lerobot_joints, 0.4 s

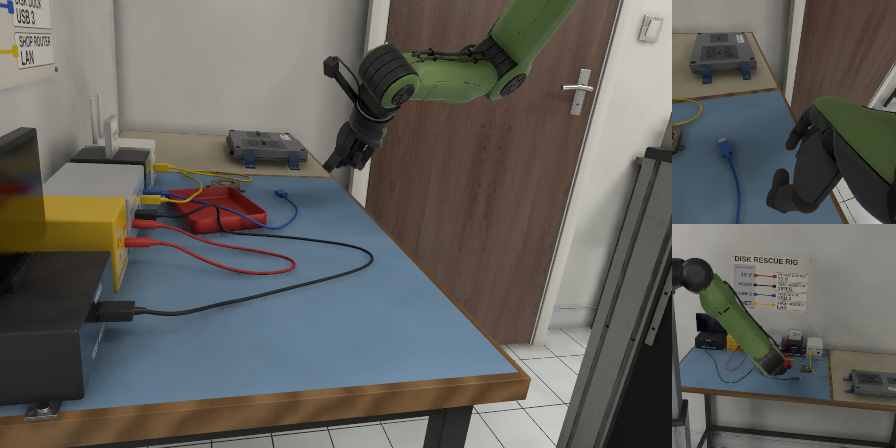R joints -20 40 114 -110 159, 279 -468 72, 33 -31 -89, -77 -64 -6, 15, tips 17 25 106, 17 68 107, 6 44 74, -10 40 66. Torso joints 767. Base. Camera 722 258 268, -51 -80 -33, -86 51 10
{"j1.pos": -20.1, "j2.pos": 39.6, "j3.pos": 114.2, "j4.pos": -109.9, "j5.pos": 158.8, "grip.pos": 16, "thumb_x.pos": 17.2, "thumb_y.pos": 25.4, "thumb_z.pos": 106.1, "index_x.pos": 17.3, "index_y.pos": 67.8, "index_z.pos": 107.4, "middle_x.pos": 6.5, "middle_y.pos": 44.0, "middle_z.pos": 74.3, "ring_x.pos": -10.3, "ring_y.pos": 40.1, "ring_z.pos": 65.6, "t1.pos": 766.9, "forward.pos": 0.0, "left.pos": 0.0, "turn_left.pos": 0.0}

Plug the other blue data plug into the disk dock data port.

{"j1.pos": -6.6, "j2.pos": 37.0, "j3.pos": 96.8, "j4.pos": -109.7, "j5.pos": 164.5, "grip.pos": 16, "thumb_x.pos": 17.2, "thumb_y.pos": 25.2, "thumb_z.pos": 106.2, "index_x.pos": 17.3, "index_y.pos": 68.0, "index_z.pos": 107.4, "middle_x.pos": 6.5, "middle_y.pos": 44.1, "middle_z.pos": 74.4, "ring_x.pos": -10.3, "ring_y.pos": 40.1, "ring_z.pos": 65.7, "t1.pos": 766.9, "forward.pos": 0.0, "left.pos": 0.0, "turn_left.pos": 0.0}
